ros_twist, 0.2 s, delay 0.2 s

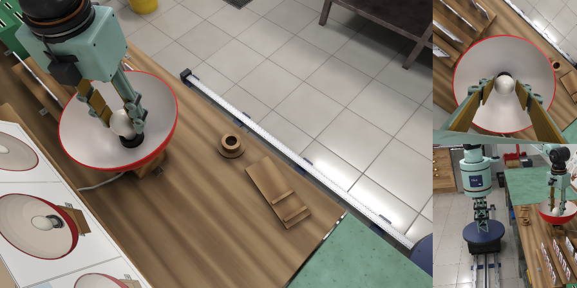R 975 539 169, 0 0 -100, -85 -52 0, 63. Camera 558 629 670, 39 -31 -86, -70 -71 -7

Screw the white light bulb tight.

twist: {linear: {x: 0.000, y: 0.000, z: 0.000}, angular: {x: 0.00, y: 0.00, z: 1.57}}
gripper: {position: 0.063}
